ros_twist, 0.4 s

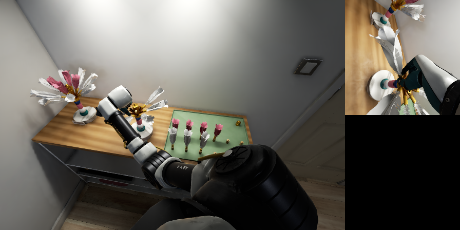R 600 -283 1003, -4 -23 -97, 99 -16 0, 0, tips 15 35 124, 16 56 125, 6 45 63, -10 43 56, -22 42 51. Base. Head -46 46. Camera 49 -61 1552, 48 -50 -72, -72 -70 0

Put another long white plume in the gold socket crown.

twist: {linear: {x: 0.001, y: 0.003, z: 0.008}, angular: {x: 0.00, y: 0.00, z: 0.00}}
gripper: {position: 0.000}
thumb: {thumb_x: -0.004, thumb_y: -0.030, thumb_z: 0.008}
index: {index_x: -0.005, index_y: 0.032, index_z: 0.012}
middle: {middle_x: 0.000, middle_y: 0.000, middle_z: 0.000}
ring: {ring_x: 0.000, ring_y: 0.000, ring_z: 0.000}
little: {little_x: 0.000, little_y: 0.000, little_z: 0.000}
cmd_vel: {linear: {x: 0.000, y: 0.000}, angular: {z: 0.000}}
head: {pan: 0.00, tilt: 0.00}
